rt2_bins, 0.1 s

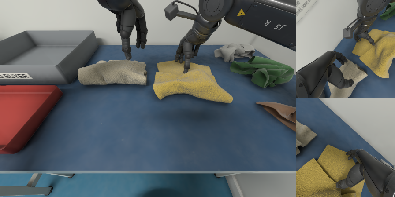R 713 -139 804, -15 0 -99, 99 1 -15, 94, tips 15 -2 125, 25 112 121, 6 101 125, -10 41 66, -22 39 60. L 639 38 902, 0 0 -100, -93 37 0, 60, tips 15 -9 125, 23 -84 125, 7 -84 125, -10 -41 66, -21 -39 60. Base. Head 0 20. Camera 332 0 1033, 66 0 -75, 0 -100 0

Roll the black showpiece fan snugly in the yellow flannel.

0 127 128 132 128 131 128 1 128 128 128 128 124 130 128 128 128 128 128 128 128 128 128 128 128 128 128 128 128 97 128 128 128 128 128 128 128 128 128 128 128 128 128 128 128 128 128 128 128 128
